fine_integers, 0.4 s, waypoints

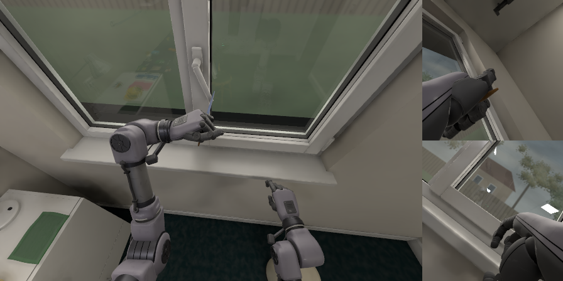R 459 -272 303, 70 0 -71, 71 0 70, 22, tips 15 21 108, 23 72 110, 5 43 74, -11 40 66, -27 38 59. L 503 -67 596, -14 -84 -52, -2 53 -85, 0, tips 54 -100 77, 22 -40 52, 5 -43 52, -12 -42 48, -29 -46 54. Base. Head -6 50. Camera 237 -9 918, 64 -7 -77, -11 -99 0
45908,-27241,30302,17599,17647,7249,2151,1540,2091,10815,2315,7159,10956,500,4326,7395,-1132,4019,6561,-2708,3779,5941,50320,-6651,59607,-774,-26320,14669,0,5419,-9987,7726,2183,-3985,5167,500,-4308,5211,-1188,-4213,4765,-2889,-4587,5383,0,0,0,-1053,8729

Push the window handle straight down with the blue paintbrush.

45843,-26977,30198,17618,17643,7261,2200,1535,2077,10838,2314,7089,10951,500,4360,7338,-1154,4039,6520,-2723,3771,5925,51901,-2705,58818,2225,-26620,15387,0,6382,-9584,7936,2233,-4797,5554,500,-4676,5330,-1188,-4325,4621,-2843,-4327,4843,-17,-11,-6,-1035,8734
